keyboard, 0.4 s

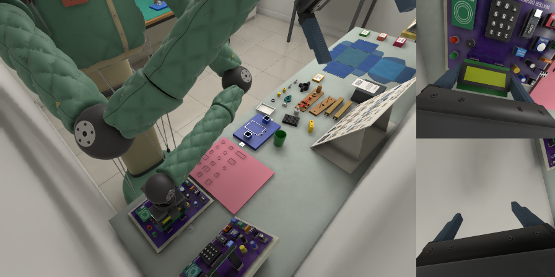R 190 156 309, 28 57 -77, -33 81 48, 110. L -175 800 320, 0 100 -1, 72 1 69, 99. Camera 1649, -5 76 65, 100 6 0

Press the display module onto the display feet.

R> f1 s3 L> r10 s3 x10
